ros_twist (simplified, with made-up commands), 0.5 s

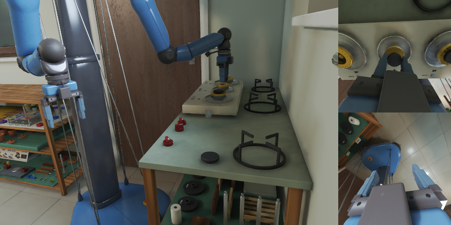R 215 -220 129, 0 0 -100, 0 -100 0, 94. L 258 615 121, 0 0 -100, 26 -96 0, 39. Base. Camera 1010 -464 384, -71 63 -32, 68 73 -7

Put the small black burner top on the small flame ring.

right_twist: {linear: {x: 0.000, y: 0.000, z: 0.000}, angular: {x: 0.00, y: 0.00, z: 0.00}}
right_gripper: {position: 0.094}
left_twist: {linear: {x: -0.011, y: -0.003, z: -0.034}, angular: {x: 0.00, y: 0.00, z: 0.00}}
left_gripper: {position: 0.000}
cmd_vel: {linear: {x: 0.000, y: 0.000}, angular: {z: 0.000}}
